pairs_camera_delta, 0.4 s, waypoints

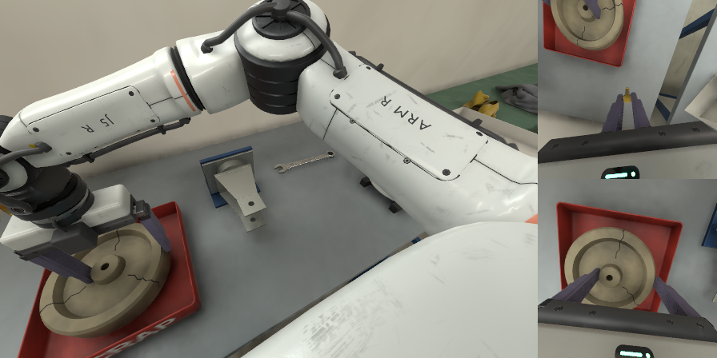R -273 156 378, -1 70 71, 89 -31 32, 124. L -535 19 350, 0 70 71, -66 54 -52, 18. Base. Head -29 46. Camera 450, 0 -70 -71

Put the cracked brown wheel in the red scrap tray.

R: position x=+0 y=+11 z=+9 rotation rx=+0.0 ry=+0.7 rz=+0.0 grip=+4 | L: position x=+1 y=+0 z=-1 grip=-18 | base forward=+0 left=+0 turn_left=+0.0
